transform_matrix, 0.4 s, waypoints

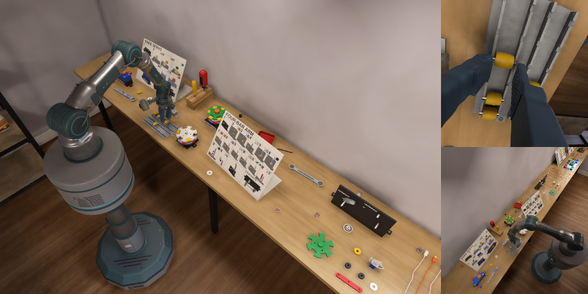R 480 -331 868, -10 14 -99, -59 79 17, 30. Base. Camera -943 -486 2235, 64 -9 -77, -16 -99 -1
matrix: -0.802 -0.589 -0.097 0.480 -0.597 0.790 0.139 -0.331 -0.005 0.170 -0.986 0.868; gripper: 0.030
base: 0.000 0.000 0.000

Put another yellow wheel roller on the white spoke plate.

matrix: -0.803 -0.589 -0.094 0.478 -0.597 0.791 0.137 -0.332 -0.006 0.166 -0.986 0.850
